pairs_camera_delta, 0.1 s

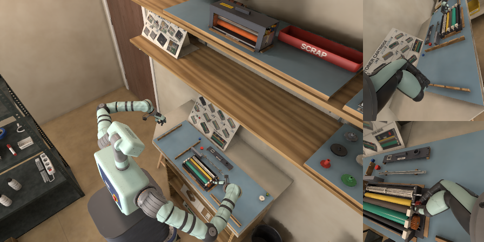R 218 396 1485, -80 0 60, 60 9 80, 4, tips 13 27 104, 13 49 105, 6 38 53. L -145 27 1689, 4 67 74, -99 -6 10, 0, tips 18 -37 68, 15 -39 104, 5 -36 63. Base. Camera 1418, -3 -67 -74

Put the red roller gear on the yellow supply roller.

R: position x=+0 y=+0 z=+1 grip=-4 thumb thumb_x=+0 thumb_y=+3 thumb_z=-1 index index_x=+0 index_y=-1 index_z=+0 middle middle_x=+0 middle_y=+0 middle_z=+1 | L: position x=+0 y=+0 z=+0 thumb thumb_x=+1 thumb_y=+0 thumb_z=+1 index index_x=+0 index_y=-1 index_z=+1 middle middle_x=+0 middle_y=+0 middle_z=+0 | base forward=+0 left=+0 turn_left=+0.0
